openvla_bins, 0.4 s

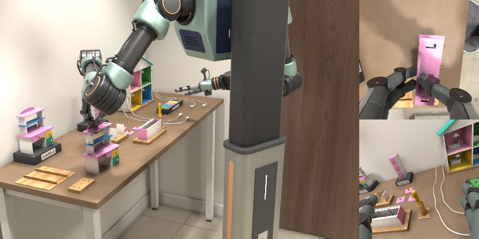R 15 -134 2023, -94 18 29, 29 -2 96, 126, tips 0 -75 146, 12 74 147, -12 74 147. L -312 12 1598, 0 95 31, 88 15 -45, 0, tips 0 6 144, 12 -9 146, -12 -10 146. Base. Camera 682, -1 -95 -31

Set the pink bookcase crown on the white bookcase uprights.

128 128 128 128 128 128 255 128 128 128 128 128 128 128 128 128 128 131 129 126 126 129 1 128 128 128 128 128 128 128 128 128 128 128 128
